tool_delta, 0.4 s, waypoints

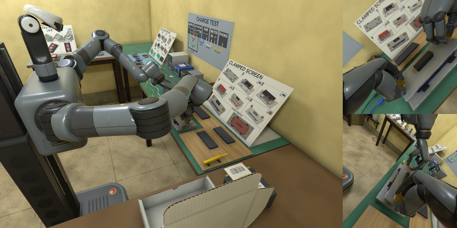R 72 542 782, 1 100 -2, -38 2 93, 19, tips 14 27 123, 25 62 124, 6 63 124, -13 40 61. L -2 541 964, 0 100 1, -98 0 -18, 18, tips 18 -30 123, 25 -64 124, 6 -66 124, -13 -40 62. Base. Camera 1398, 0 55 84, 100 0 0

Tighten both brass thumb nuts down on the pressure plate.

R501500502500501569485t508537484i498483493m500480491r500501497 L496499499501500566485t504465484i498518493m500517493r500499495 B500500500
